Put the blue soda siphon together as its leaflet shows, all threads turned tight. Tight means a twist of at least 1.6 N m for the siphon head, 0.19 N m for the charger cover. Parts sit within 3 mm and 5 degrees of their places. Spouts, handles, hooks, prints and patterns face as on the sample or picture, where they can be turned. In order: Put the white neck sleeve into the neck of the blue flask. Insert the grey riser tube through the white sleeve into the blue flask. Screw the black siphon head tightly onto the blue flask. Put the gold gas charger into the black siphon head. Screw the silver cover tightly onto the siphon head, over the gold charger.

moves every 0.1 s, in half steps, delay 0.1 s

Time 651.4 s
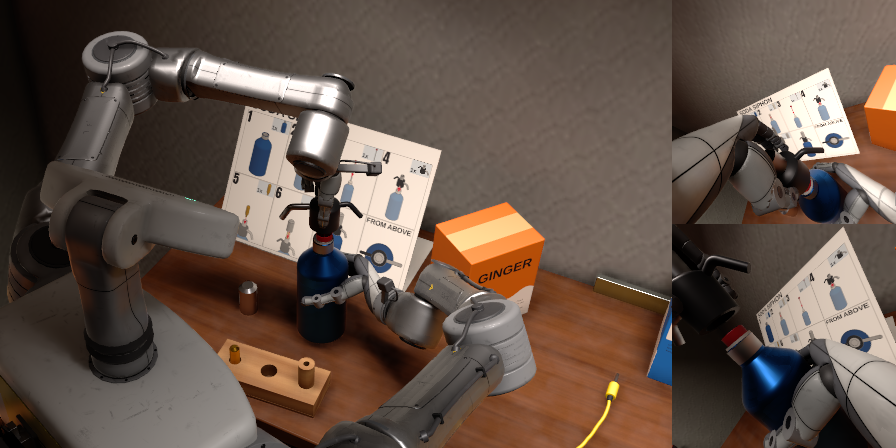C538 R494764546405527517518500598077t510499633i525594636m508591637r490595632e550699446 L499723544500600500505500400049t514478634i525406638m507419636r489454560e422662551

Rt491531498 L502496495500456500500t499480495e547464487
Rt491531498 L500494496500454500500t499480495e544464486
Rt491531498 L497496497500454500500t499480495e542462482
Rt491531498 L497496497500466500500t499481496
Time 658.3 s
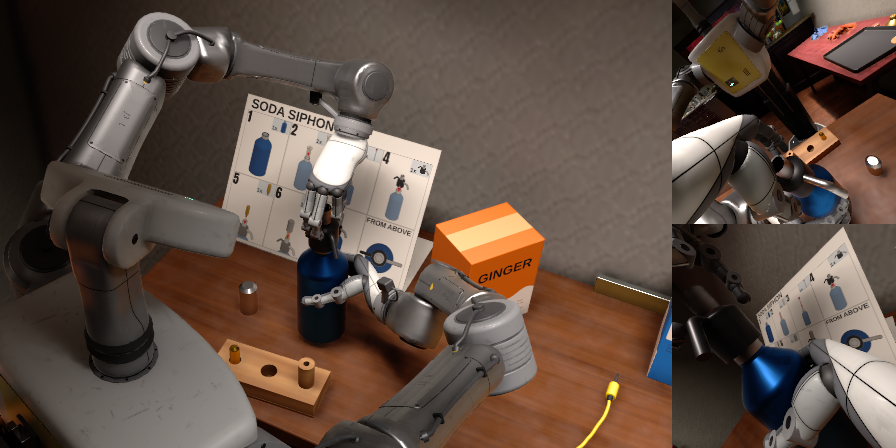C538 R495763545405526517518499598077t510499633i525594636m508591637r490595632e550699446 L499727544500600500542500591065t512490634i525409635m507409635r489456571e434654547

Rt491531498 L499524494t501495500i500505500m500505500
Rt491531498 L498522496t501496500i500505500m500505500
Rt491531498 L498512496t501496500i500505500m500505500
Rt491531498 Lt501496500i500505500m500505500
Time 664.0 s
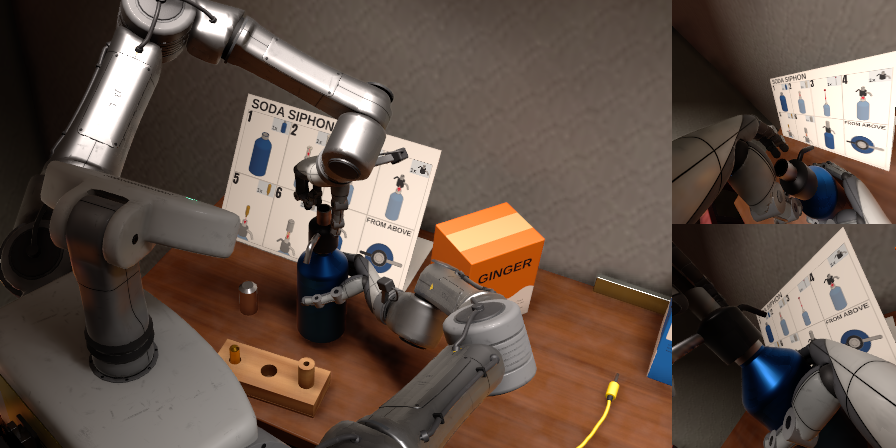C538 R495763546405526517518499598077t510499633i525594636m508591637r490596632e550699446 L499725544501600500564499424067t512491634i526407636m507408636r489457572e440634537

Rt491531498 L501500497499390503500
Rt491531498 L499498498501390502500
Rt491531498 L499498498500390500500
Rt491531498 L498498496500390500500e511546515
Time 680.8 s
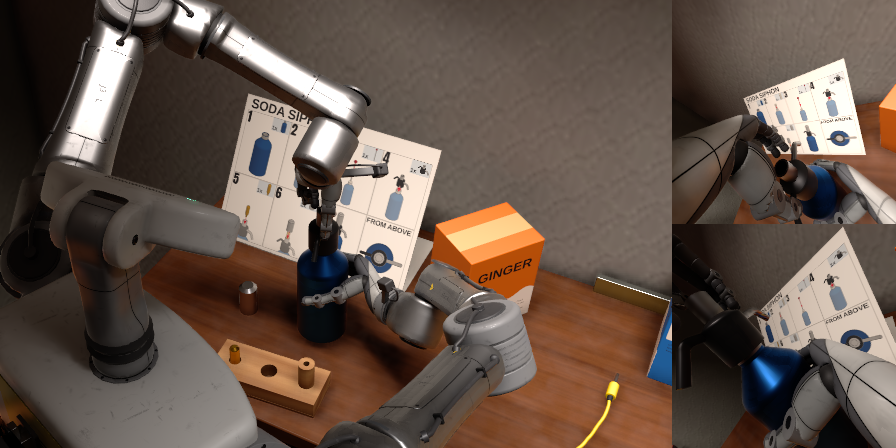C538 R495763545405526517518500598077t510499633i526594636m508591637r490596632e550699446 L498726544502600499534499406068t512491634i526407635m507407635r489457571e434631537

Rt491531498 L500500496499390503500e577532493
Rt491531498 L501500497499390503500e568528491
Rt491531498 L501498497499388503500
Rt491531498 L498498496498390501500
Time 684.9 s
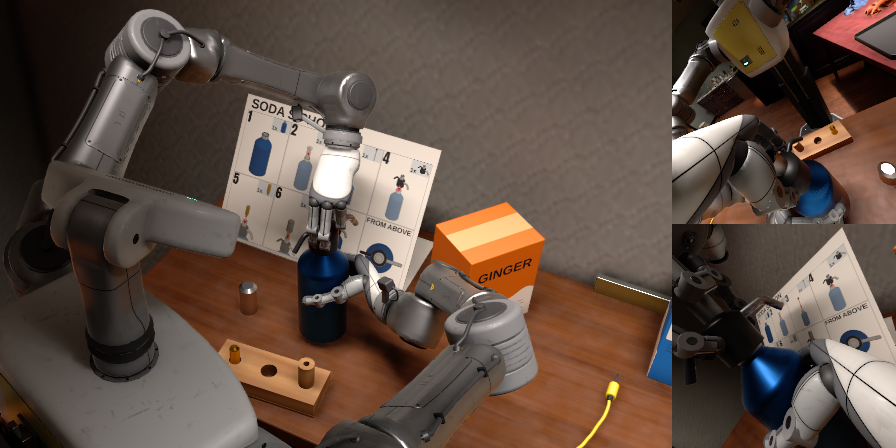C538 R495763546405527518518500598077t510500633i525594636m508592637r490596632e550699446 L499734544501600500537499593043t514479634i526419635m506420635r489456564e437653546

Rt491531498 L499496494503604501500t504457484r500499497
Rt491531498 L499496494503604501500t504457484
Rt491531498 L500496496503596503500t504457484r500499498e552482474
Rt491531498 L500496496503582503500t503457484r500498499
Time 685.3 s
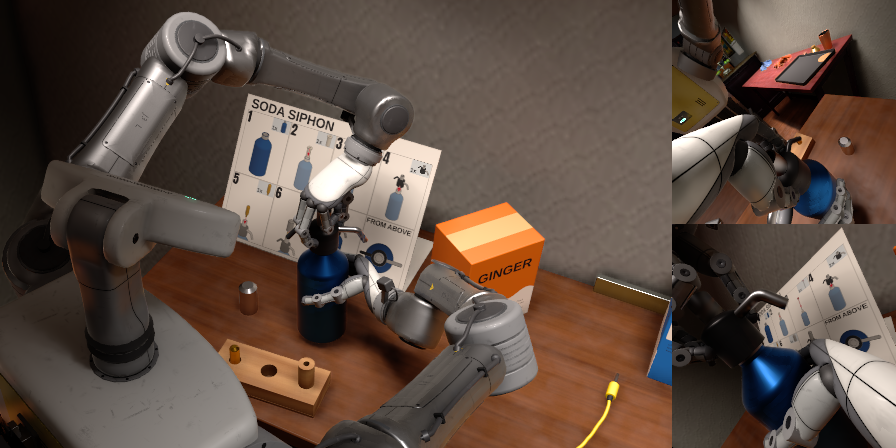C538 R495763546405526519519500598077t510500633i525594636m508592637r490596632e550699445 L499734544501600500588499547043t514479634i525419635m506420635r489455561e447650541

Rt491531498 L500496496503572501500t503457484i499526493
R497494493502494499500t491530498 L500494496502570499500t503458484
R495496493t491530498i499480500m499473493 L500496496502570499500t503458484
R498496494t491529498i499478500m499479494 L498494494503570501500t502459484e511474485
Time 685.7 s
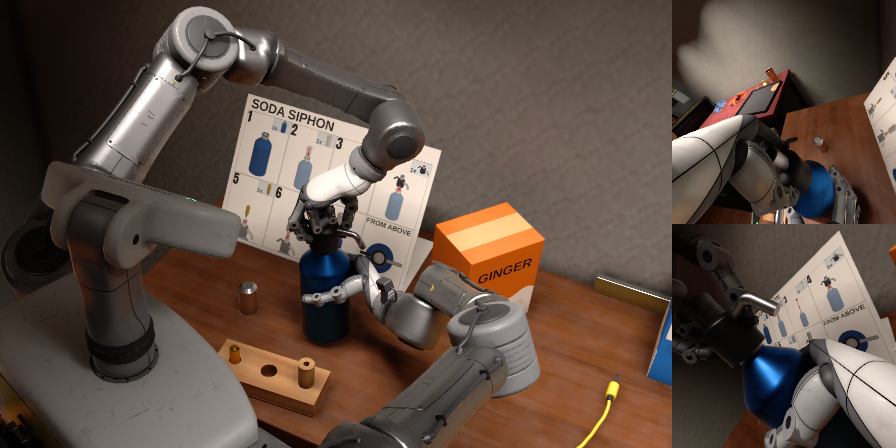C538 R495763546406526520520500598073t511503633i525595636m508589637r490596632e551700445 L499734544501600500600499501041t514477634i525418636m505421635r489453560e449646539

Rt491528498 L499494494503554501500t502459485i498528492
Rt491528498r500494500 Lt502460485
Rt491528498i499479500 L500494496501516502500t501460485
Rt491528498 Lt501460485
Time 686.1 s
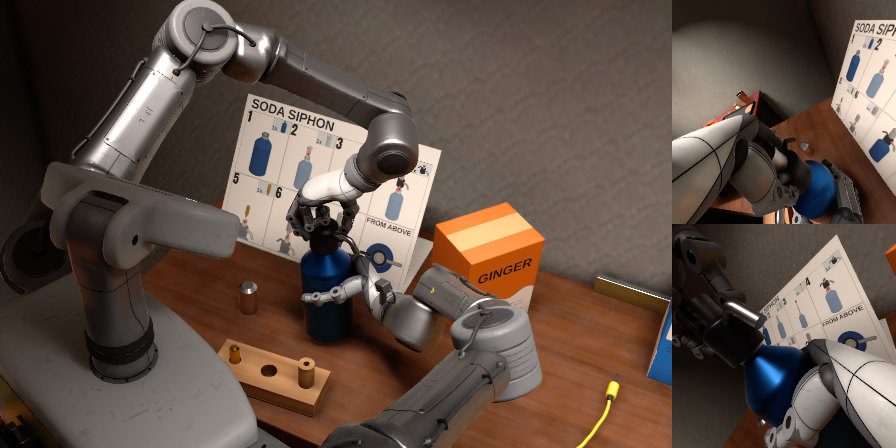C538 R495763546406526522523499597073t511503633i525595635m508589637r490596632e552700444 L499734544501600500597499477041t514477633i523418636m504421635r489453560e449643538

Rt491528498 Lt501460485
Rt491528497 Lt500460485
Rt491528497 Lt500460485
Rt491528497 L499492494t500460485
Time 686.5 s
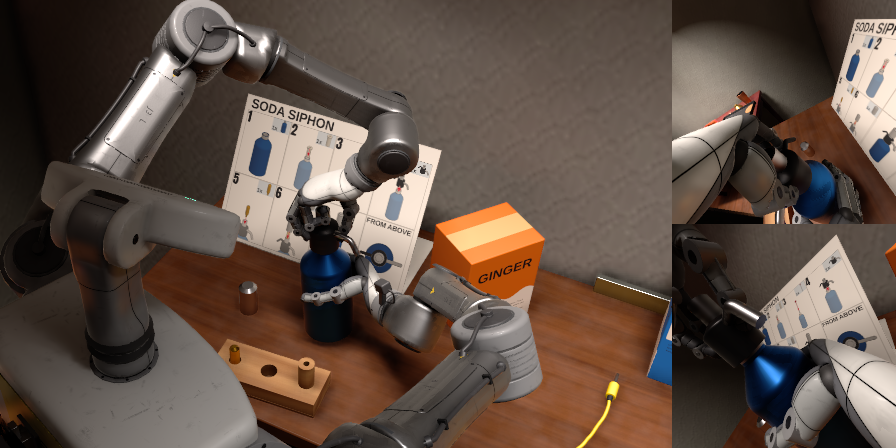C538 R495763546406526522523499597072t511504633i525595635m508589637r490596632e552700444 L499734544501600499597499478041t514477633i523418636m504421635r489453560e449644538

Rt490527498 L499490494t499460485
Rt490527498 L499490494t499460485
Rt490527497 Lt499460485m502523491
Rt490528497 Lt498460485
Rt490527497 Lt498460485
Rt490527498 L500490496503512501500t498468490i500523495m501519494
Rt490527498 L500490496503506501500t498487497i500509499m501507498
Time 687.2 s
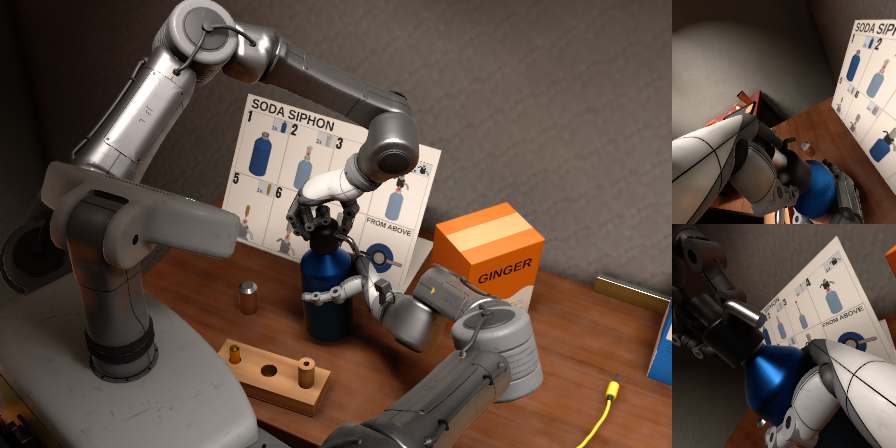C538 R495763546406526522523499597072t511504633i525595635m509589637r490596632e552700444 L499734544501600499597499478041t514477633i524418636m504421636r489453560e449643538

Rt490527498 L500490496503498501500t500501500i500500499m501500500
Rt490528497 L498490496503496501500i500500499m501500500
Rt490527497r500494500 L498486496501498502500t500501500i501500500m500500499
Rt490527498 L498474494m500500499
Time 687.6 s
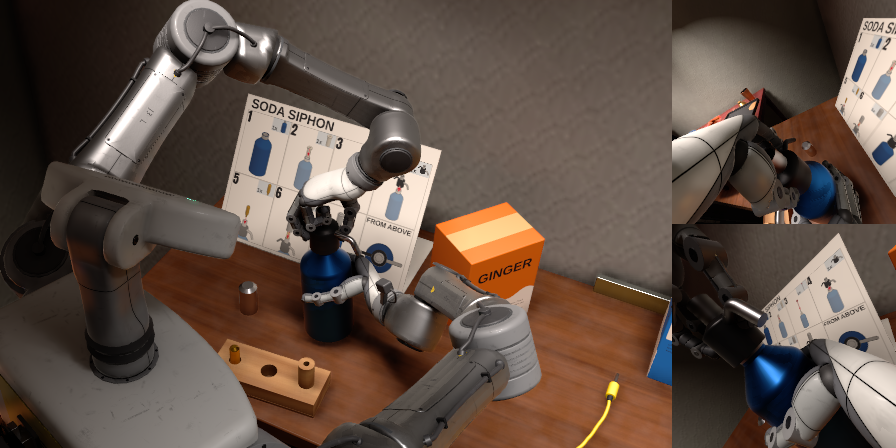C538 R495763546406526520520499598072t511504633i525595635m509589637r490596632e551700445 L499734544501600500598499483046t514479634i523415635m504418636r489453560e450644538

Rt490527498 L499460494t500501499i500499500m500499499
Rt490527498 L499436494t499506500i501496500m501495500r500501503
Rt491527498 L501414493t499509499i503493499m502491499r500501505
Rt490527498 L499414492502502499500t498511500i502490499m502490499r500501506
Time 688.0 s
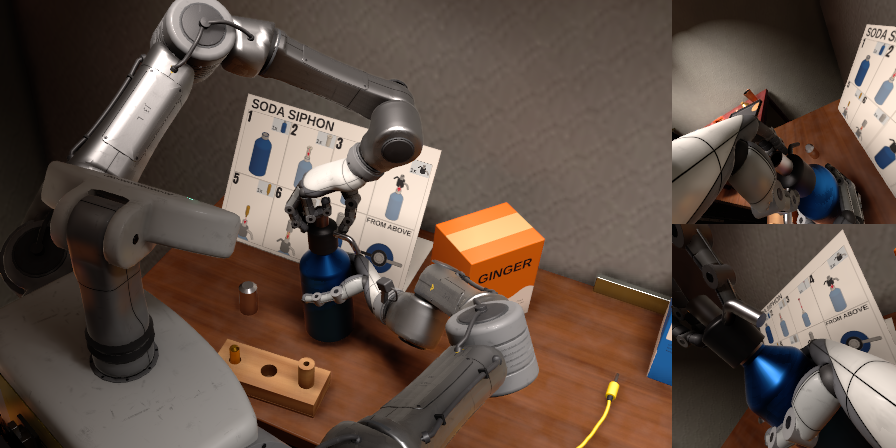C538 R495764545405526518518499598072t511504633i525595635m508589637r490596632e550700446 L499725544500600500598500482055t513484633i523411636m505414636r489454562e447638536

Rt490527498 L498424486504500498500i501493500m501493500r500501506
Rt490527498 L497448468506498499500i501497500r500502505e503468481
Rt490527498 L500476448511498500500i501501500r500502504e514476481
Rt490527498 L498506425517496499500i500502500e524486481
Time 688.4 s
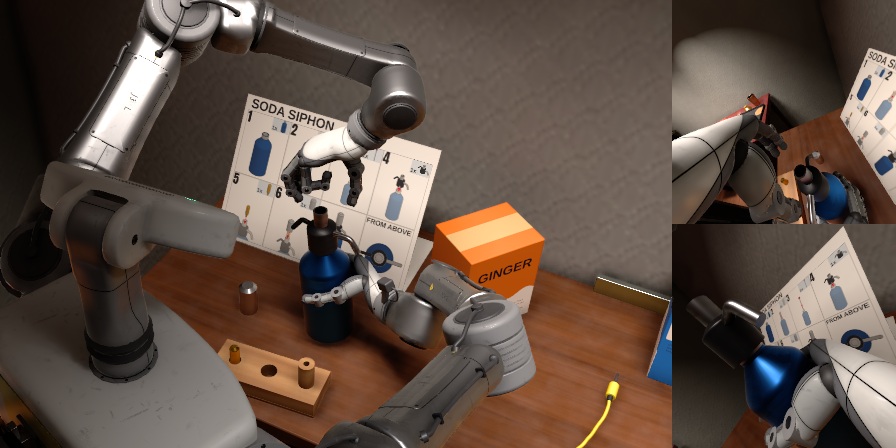C538 R495764546405526517517499598072t511504633i525595635m508589637r490596632e549699446 L499712540501600503599499483073t511493633i525402635m506405635r489456570e446631533

Rt490527498 L493526407521494498500i500502500m501500500
Rt490527498 L483540399523494497500i500502500
Rt490527498 L475550395524494496500
Rt490527498 L461560404524492496500
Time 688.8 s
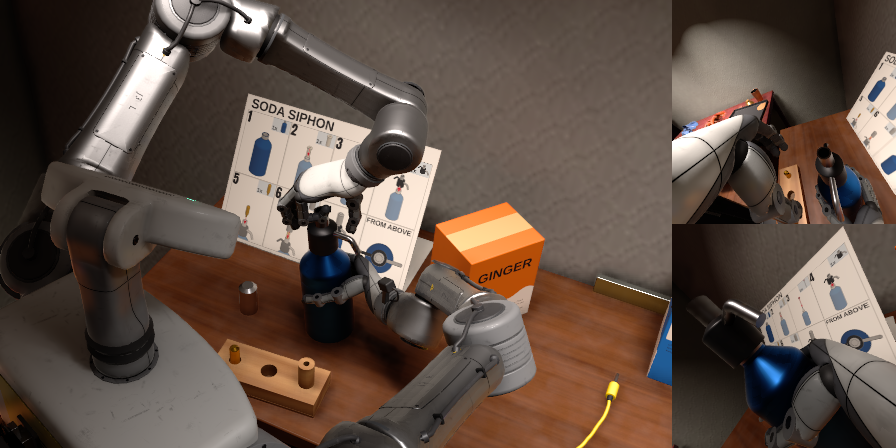C538 R495763545405526517517499598072t511504633i525595635m508589637r490596632e550699446 L497718523503598519599500486072t511493633i526405635m507405635r489457571e453629528

Rt490527498 L451568416525492498500e559514475
Rt490527498 L439574434525492498500e558522478
Rt490527498 L431578449525492498500e557532480
Rt490527498 L422580464523492499500e554544488
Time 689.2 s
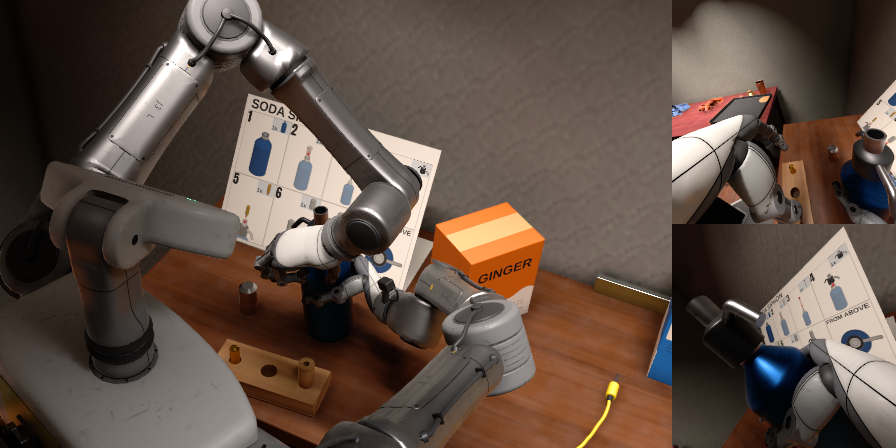C538 R495763545405526517517499598072t511504633i525595635m508589637r490596632e549700446 L486732508504593537600499491072t511493633i526405635m507405635r489457571e464632523

Rt490527498 L418580476522492500500e554554488
Rt490527498 L418580485522494500500
Rt490527498 L418580491522494501500
Rt490527498 L430580499522494500500
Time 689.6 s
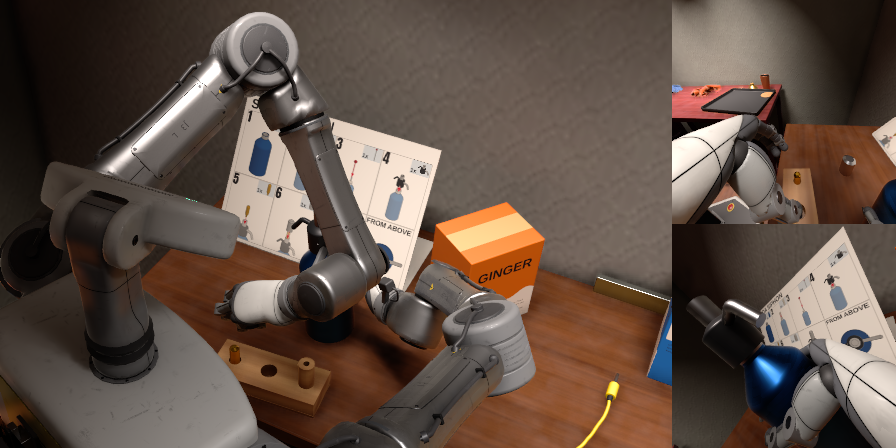C538 R495763545405526517517499598072t511504633i525595635m508589637r490596632e549700446 L472747505503586551600499495072t511493633i526405635m507405635r489457571e473640521

Rt490527498 L447580507517494499500e527602517
Rt490527498 L467566510511496500500e505594528
Rt490527498 L483548512e498562520
Rt490527498 L494524507503498501500
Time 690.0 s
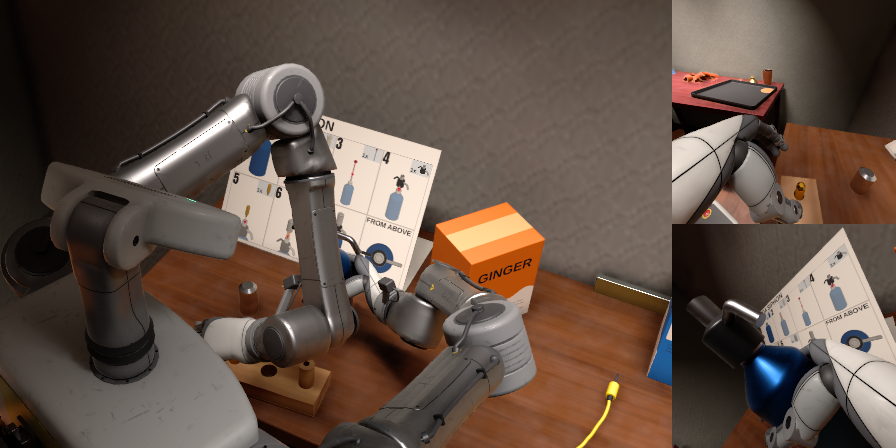C538 R495764545405526517517499598072t511504633i525595635m508589637r490596632e549699446 L460764508501579562600500499072t511493633i526405635m507405635r489457571e480661523

Rt490527498
Rt490527498 L499498494500500500500
Rt490527498
Rt490527498 L501498497t500497501i500502500m500501500
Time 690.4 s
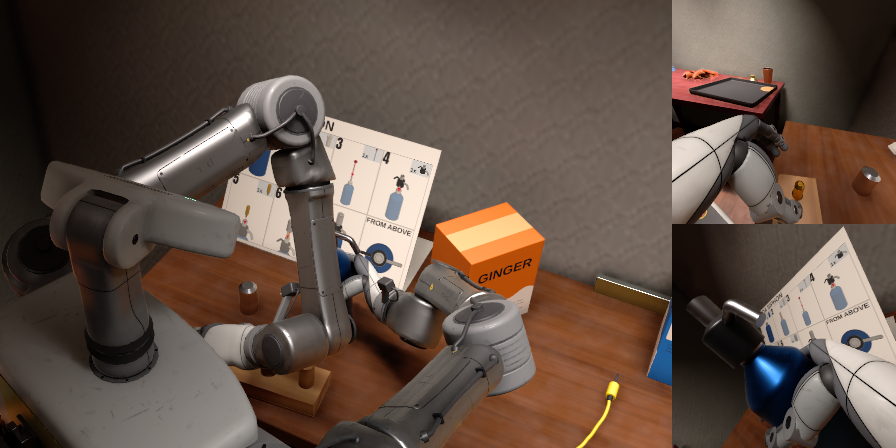C538 R495763545405526517517499598072t511504633i525595635m508589637r490596632e549699446 L460766508500578562600500499072t511493633i526405635m507405635r489457571e480662523

Rt490527498 L502502499t501493501i500506500m500505500
Rt490527498 L501510502t501494500
Rt490527498r501494500 L500516504i500506500m500505500e494516511
Rt490527498 L501518508498502501500t501496500i500505500m500505500e484526520
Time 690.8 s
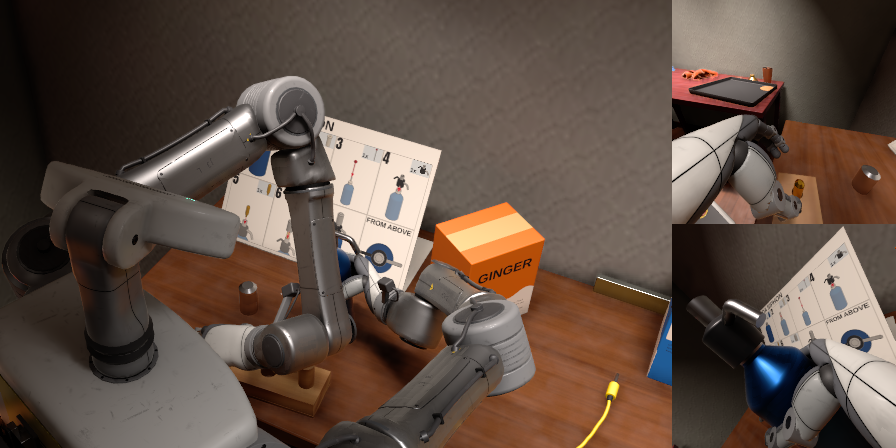C538 R495763545405526517517499598072t511504633i525595635m508589637r490596632e549699446 L460767509500579562600500499060t512487634i526411635m507410635r489457571e480664524

Rt490527498 L499520509t501496500i500505500m500505500e482530523
Rt490527498r500494500 L498522510t501496500i500505500m500505500e483532520
Rt490527498 L498522510t501496500i500505500m500505500
Rt490527498 L499520509t501496500i500505500m500505500
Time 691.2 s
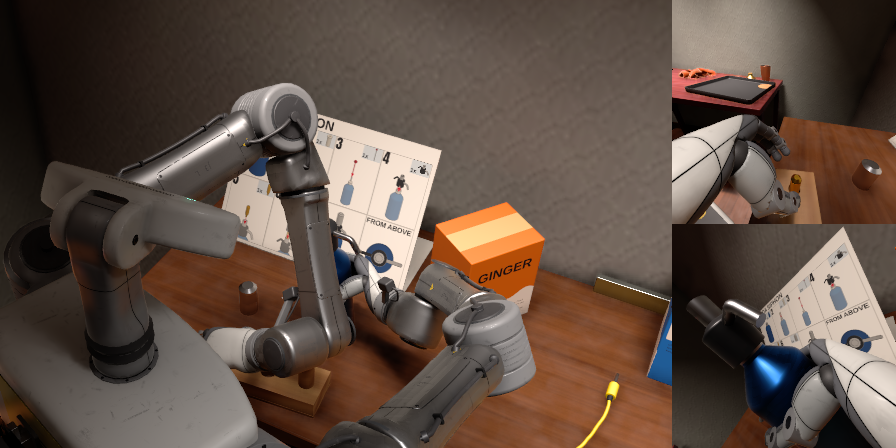C538 R495763545405526517517499598072t511504633i525595635m508589637r490596632e549699446 L460771511501579561600500499051t513483634i526417635m507415636r489457571e477669527

Rt490527498 L501518508t501496500i500505500m500505500e491518510
Rt490527498 L501518506t501496500i500504500m500505500e487524514
Rt490527498 L500516504i500505500m500505500e482526519
Rt490527498 L500512504t501497500i500504500m500505500e483524516
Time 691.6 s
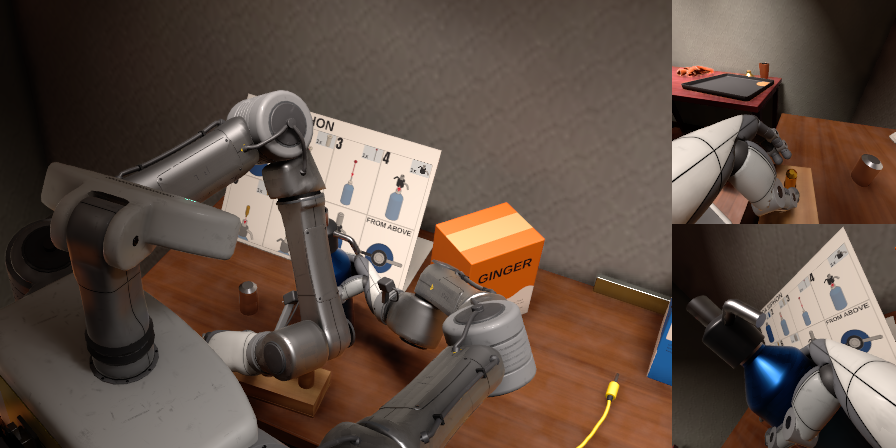C538 R495763545405526517517499598072t511504633i525595635m508589637r490596632e549699446 L461776514501579561600500499038t514478634i526424635m507423636r489457571e475675530

Rt490527498 L499508503t501497500i500504500m500506500
Rt490527498 L500506500t501496500i500504500m500506500
Rt490527498 L499502498i500504500m500506499
Rt490527498 Lt501496500i500505500m500506499
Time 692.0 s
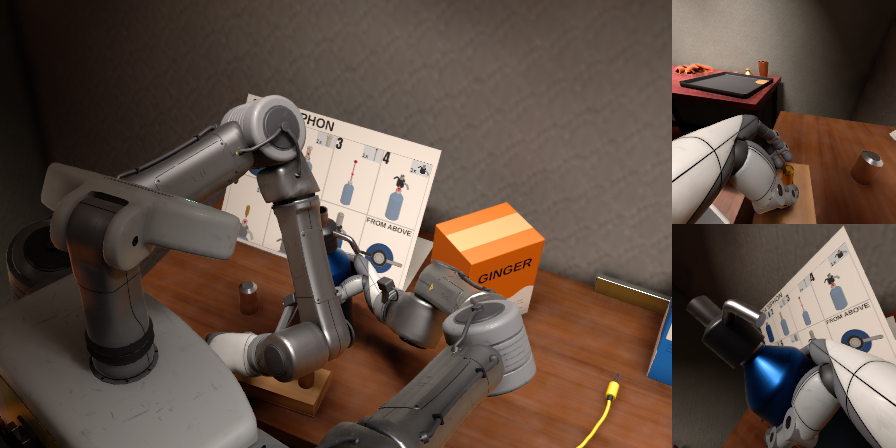C538 R495763545405526517517499598072t511504633i525595635m508589637r490596632e550699446 L461779515501579561600500499028t515474634i526429635m507430636r489457571e473677531

Rt490527498 Li500505500m500505500
Rt490527498 Lt501496500i500505500m500504500
Rt490527498 Lt501496500i500505500m500504500
Rt490527498 Li500505500m500505500
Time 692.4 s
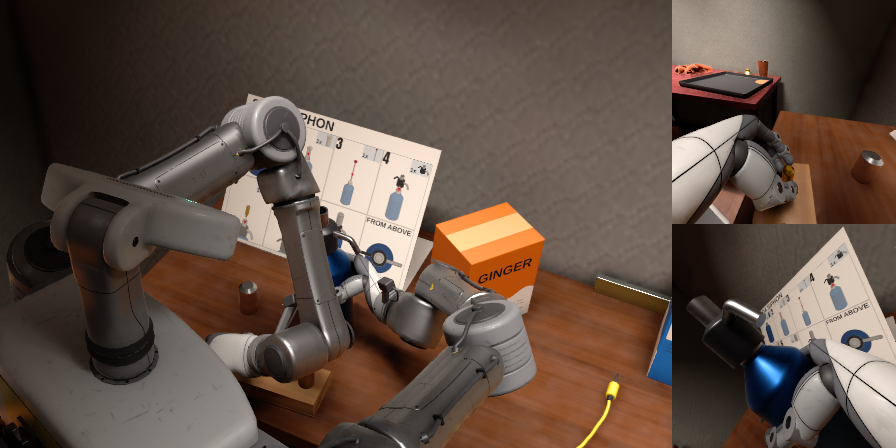C538 R495763545405526517517499598072t511504633i525595635m508589637r490596632e550700446 L461779515501579561600500499017t515470634i526435635m507436635r489457571e473677531

Rt490527498 Lt501496500i500505500m500504500
Rt490527498 Lt500501500i500505500m499500500
Rt490527498 Lt500497499i499502499m500501499
Rt490527498 Lt501492498i499503498m500503498r500500498
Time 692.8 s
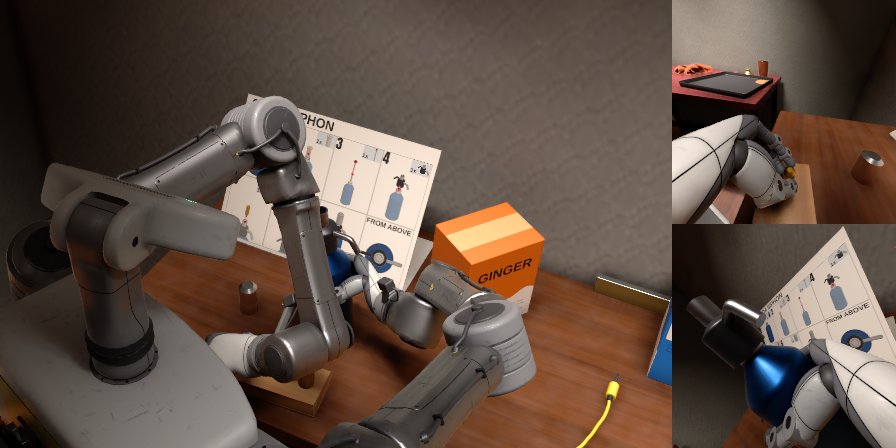C538 R495763545405526517517499598072t511504633i525595635m508589637r490596632e550700446 L461778515501579561600500499013t515469634i526439636m507439636r489457571e473677531

Rt490527498 Lt501491498r500500497
Rt490527498 Lt501492498m500504499r500500497
Rt490527498 L499498498t500492498r500500497
Rt490527498 L499502498t500493499i499504499r500500497
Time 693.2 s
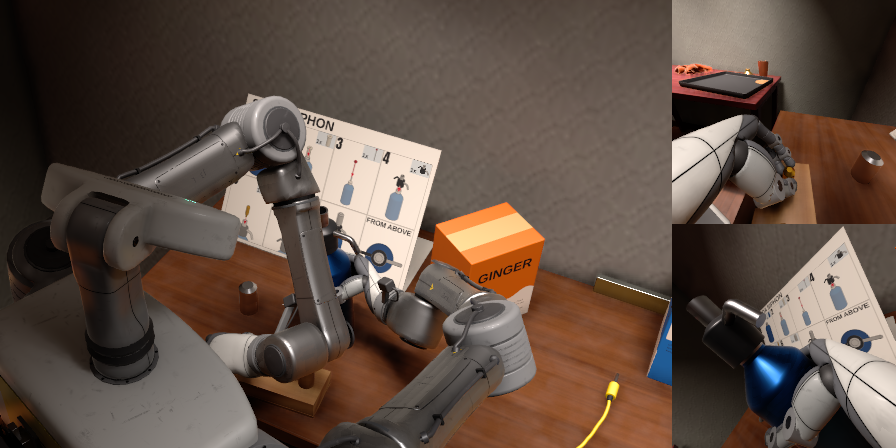C538 R495763545405526517517499598072t511504633i525595635m508589637r490596632e550700446 L461779515501579561600500499012t516467634i526439635m507439635r489457568e473677531

Rt490527498 Lt500492499r500500497
Rt490527498 Lt501492498m499504498r500499497
Rt490527498 Lt501491497i499505498r500499497
Rt490527498 Lt501490497m499505498r500499497
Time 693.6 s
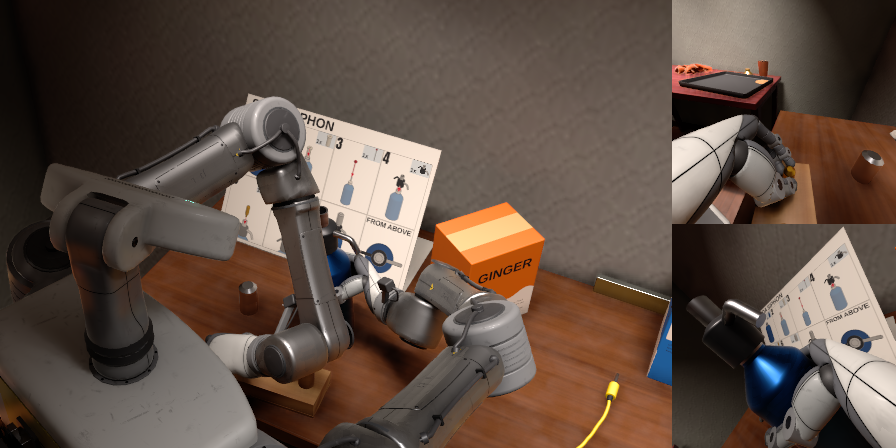C538 R495763545405526517517499598072t511504633i525595635m508589637r490596632e550700446 L461779515501579561600500499011t516467634i526439635m507440635r489456563e473677531

Rt490527498 L499496498t501490497
R500494496501500502500t490527498 L499484498t501490497r500499498
R500494496502500504500t490527498 L501470497t501490497
R500494496500500504500t490527498 L500452496t501490498r500498499
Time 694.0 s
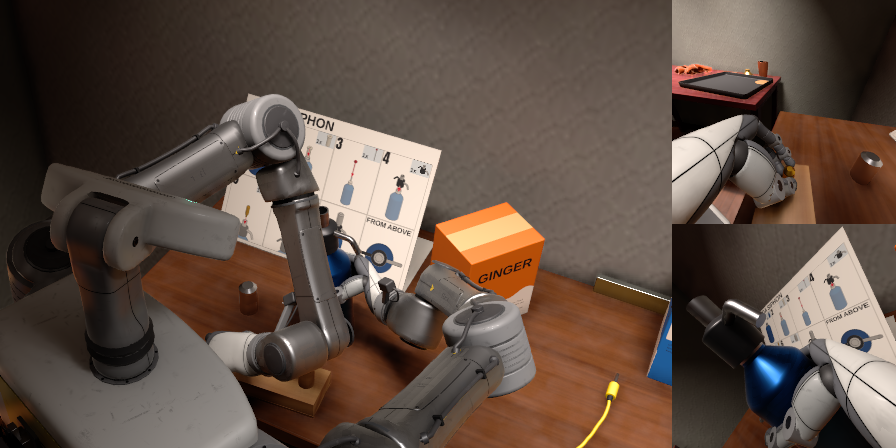C538 R495763545404524517517499598072t511504633i525595635m508589637r490596632e550701446 L461776515501579561600500498011t516467634i526439635m506440635r489455561e473675531

R498494496500500504500t490527498 L498434496t500490498
R500492496502500504500t490527498 L499418498t500490498i498506498
R499492494502502504500t490527498 L504406500502502499500t500490497
R500492496502502504500t490527498 L510396504502506499500t500490497i499506498
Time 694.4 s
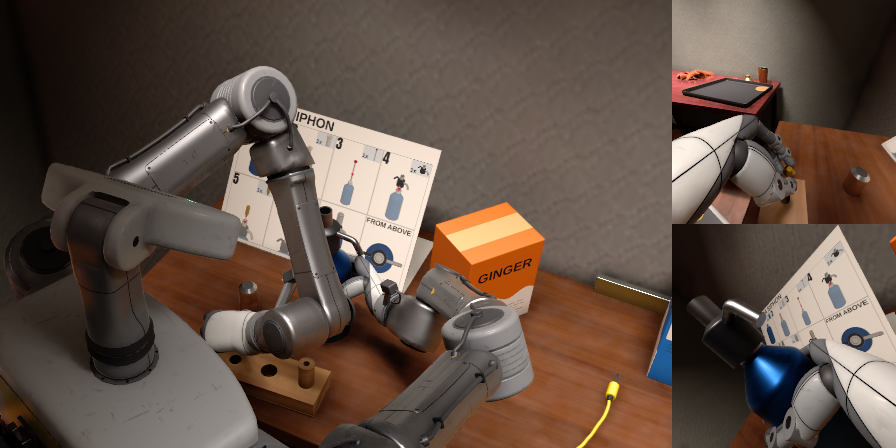C538 R495763545404521517518500598072t511504633i525595635m508589637r490596632e550702445 L461761516502579561600500498011t516467634i525439635m506440635r489453560e468661533

R500494496502500504500t490527498 L515390509502510499500t500490497
R500494496501500502500t490527498 L518386512503510501500t500490497
R498496496t490527498 L518388512503510501500t500490497e454402489
Rt490527498 L520388511501512502500t500490497e448404485
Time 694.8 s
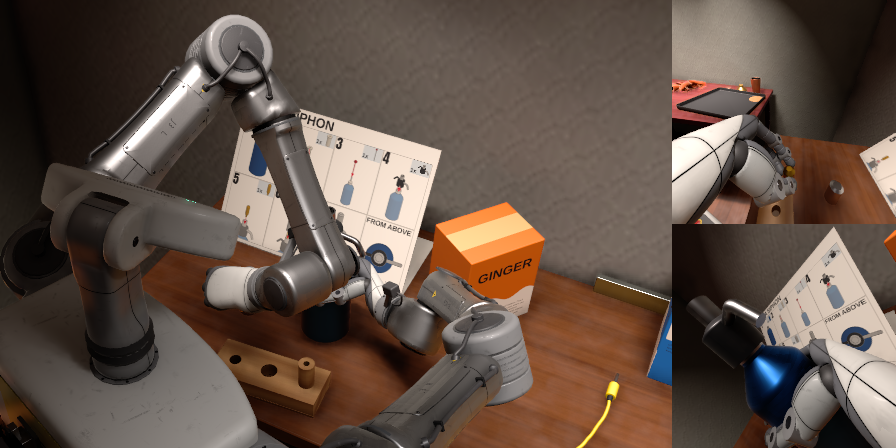C538 R495763545403518518518500598072t511504633i525595635m508589637r490596632e549703445 L465738518506579561600500491011t516466634i526439635m506440635r489453560e459641531

Rt490527498 L520388511502512499500t500490497e441412484
Rt490527498 L522388515502512499500t500490497e436422484
Rt490527498 L528390519503512501500t500490497e436430484
Rt490527498 L540398527503512501500t500490497e445444484
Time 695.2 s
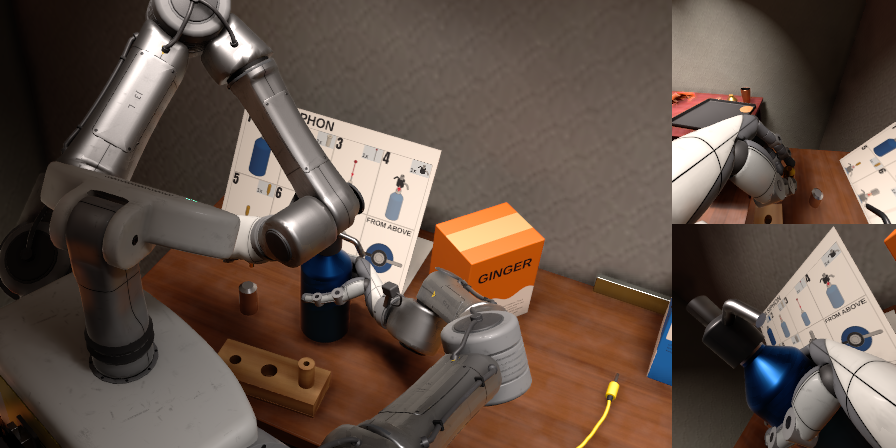C538 R495763545403518518518500598072t511504633i525595635m508589637r490596632e549703445 L469719521511579560599499483011t516466634i526439635m506440635r489453560e449627529

Rt490527498 L552410535503514501500t500490498e457458486
Rt490527498 L568426547502514499500t500490498e474474489
Rt490527498 L577448554502514499500t500490497e494490492
Rt490527498 L584468560502514499500t500490497e516504496
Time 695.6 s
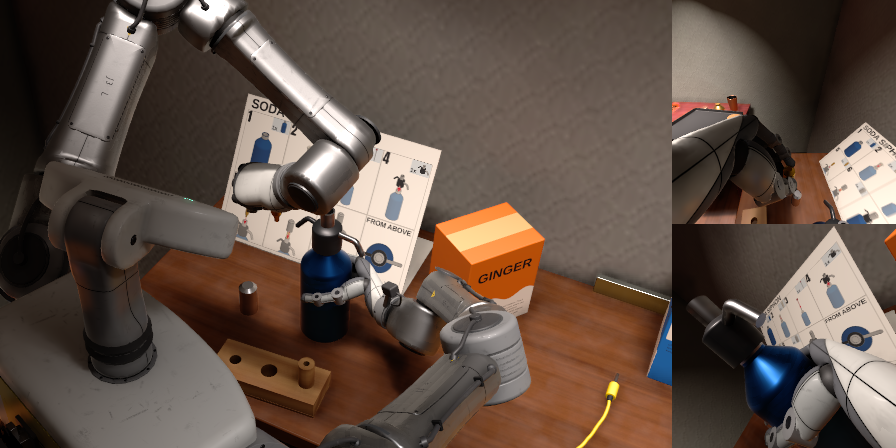C538 R495763545403518518518500598072t511504633i525595635m508589637r490596632e549703445 L482701531517579558596500473011t516467634i526439635m506440635r489453560e439617526

Rt490527498 L583486558504512498500t500490497e530514500
Rt490527498 L573504549504510498500t500490497e536520502
Rt490527498 L555518537502508499500t500490497
Rt490527498 L533528521502506499500t500490497
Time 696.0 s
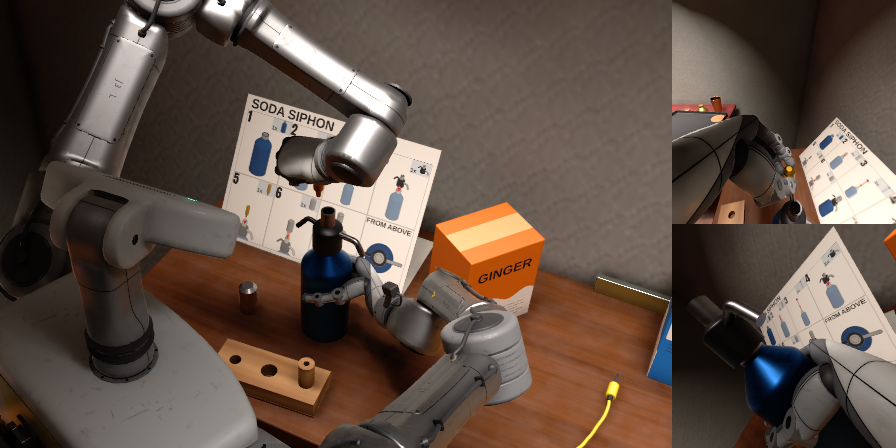C538 R495763546403518518518500598072t511504633i525595635m508589637r490596632e549703445 L497701542520579558594500467011t516466634i526439635m506440635r489453560e444619526

Rt490527498 L516528506t500490497
Rt490527498 L504518498t499490497
Rt490527498 L500506496t499490497
Rt490527498 Lt499490497
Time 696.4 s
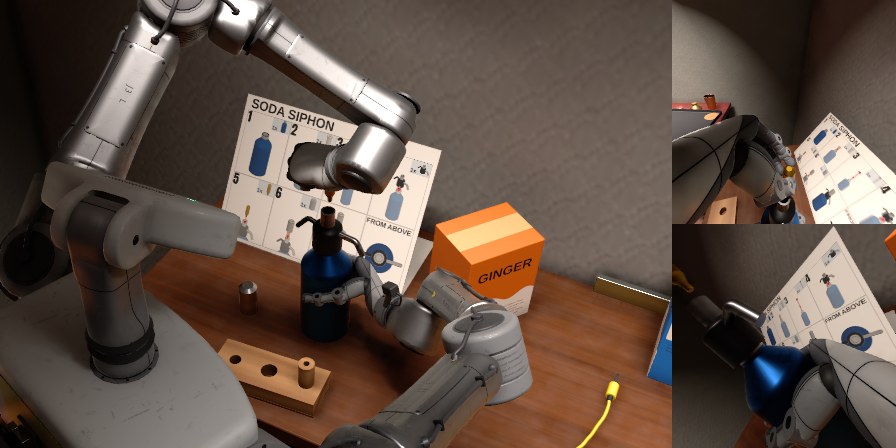C538 R495763546403518518518500598072t511504633i525595635m508589637r490596632e549703445 L499705544521579558594500465011t516467634i526439635m506440635r489453560e447622526

Rt490527498 Lt499490497
Rt490527498 Lt499490497
Rt490527498 Lt499490497
Rt490527498 L499498494498500501500t499490497
Rt490527498 L499502494494500502500t499490497
Rt490527498 L499504492491500504500t499490497
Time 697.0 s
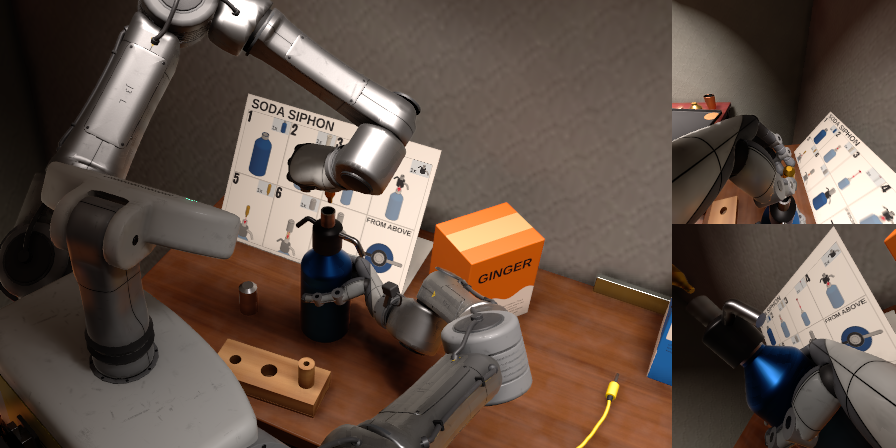C538 R495763545403518518518500598072t511504633i525595635m508589637r490596632e549703445 L499706543521580556594500465011t516467634i526439635m506440635r489453560e447622527

Rt490527498 L497504493492500506500t499490497
Rt490527498 L498508494493500505500t499490497
Rt490527498 L499516494t499490497
Rt490527498 L499530494t499490497
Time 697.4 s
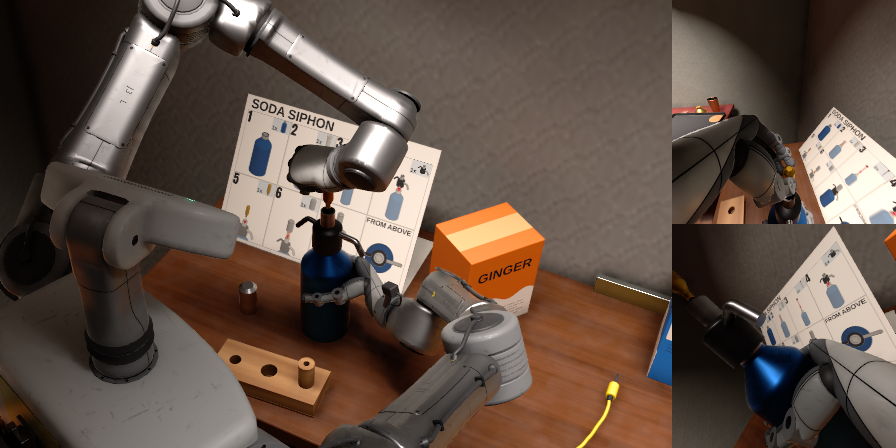C538 R495763545403518518518500598072t511504633i525595635m508589637r490596632e549703445 L499708543518583552594501465011t516467634i526439635m506440635r489453560e447624528

Rt490527498 L500540496t499490497
R500494496t490527498 L498536496t499490498
Rt490527498 L498522496t499490498
Rt490527498 L498508496t499490497
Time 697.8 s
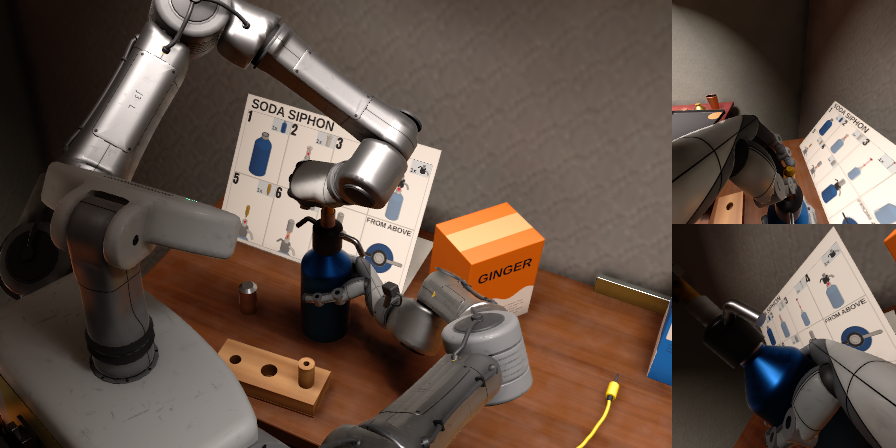C538 R495763546403518518518500598072t511504633i525595635m508589637r490596632e549703445 L499715543518583552594501465011t516467634i526439635m506440635r489453560e450627529

Rt490527498 Lt499490497
Rt490527498 Lt499490497
Rt490527498 Lt499490497
Rt490527498 L500498496t499491498
Rt490527498 Lt499496499i499502499m500502499
